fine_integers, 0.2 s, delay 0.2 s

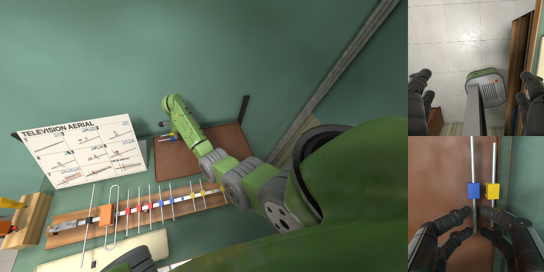R 614 -124 47, 9 -2 -100, 97 -21 9, 11, tips 19 -13 147, 18 13 147, -18 14 147, -18 -13 147. L 20 541 135, 0 0 -100, 96 -28 0, 126, tips 18 74 147, 18 -74 147, -18 -74 147, -18 74 147. Base. Head -25 55. Camera 98 -29 764, 52 -24 -82, -42 -91 0
61405,-12448,4692,23911,19263,820,1084,1886,-1339,14688,1842,1345,14657,-1842,1366,14656,-1842,-1337,14661,2017,54104,13466,-25126,-18803,-20,12610,1842,7400,14657,1842,-7407,14654,-1842,-7407,14654,-1842,7408,14654,0,0,0,-4359,9611

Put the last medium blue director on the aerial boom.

61288,-12325,3121,23999,19331,777,1163,1886,-1352,14687,1842,1363,14654,-1842,1386,14653,-1842,-1356,14658,1947,54107,13428,-25125,-18818,-21,12610,1842,7401,14657,1842,-7408,14653,-1842,-7408,14653,-1842,7408,14653,2,-5,-3,-4357,9610
